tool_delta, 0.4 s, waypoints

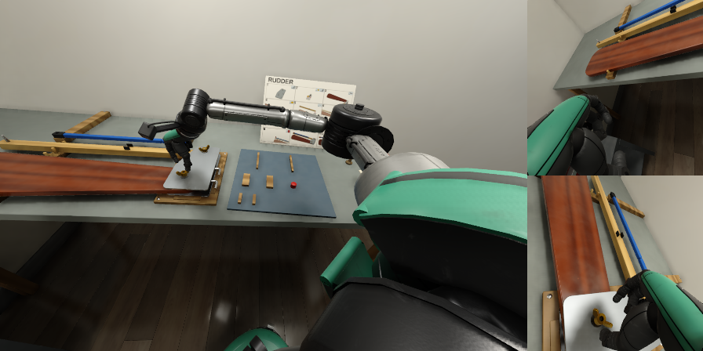R -223 344 433, 0 100 0, -78 0 62, 28, tips 15 17 124, 15 76 125, 6 44 72, -10 40 64, -22 40 56. L -499 290 68, 0 100 0, 66 0 -75, 28, tips 16 -17 107, 16 -76 108, 6 -43 74, -10 -40 66, -22 -39 60. Base. Head -42 35. Camera 441, 6 65 76, 100 -9 0

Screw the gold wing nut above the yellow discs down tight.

R499504500500500500501t500500500i500500500m501499502r500500502l500499503 L500500500500500500501t500500500i500501500m500500500r500500500l500500500 B500500500
